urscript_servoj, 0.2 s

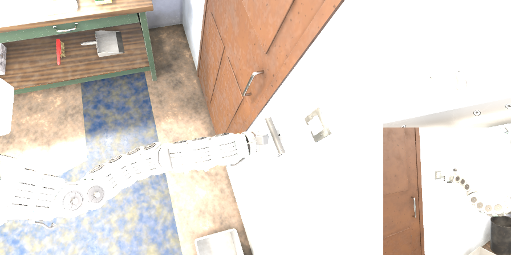R joints 33 14 -23 23 -17 -16 -22, 898 -182 1282, 98 -21 0, -21 -98 0, 0. Torso joints 316. Base. Camera 460 -243 1916, 20 31 -93, 89 -44 4
servoj([0.5758, 0.2444, -0.4067, 0.4011, -0.2889, -0.2786, -0.3904])
rq_move(255)
set_torso([0.316])
set_base([0.000, 0.000, 0.0000])

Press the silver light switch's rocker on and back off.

servoj([0.5679, 0.2574, -0.4084, 0.4061, -0.3151, -0.2957, -0.3665])
rq_move(254)
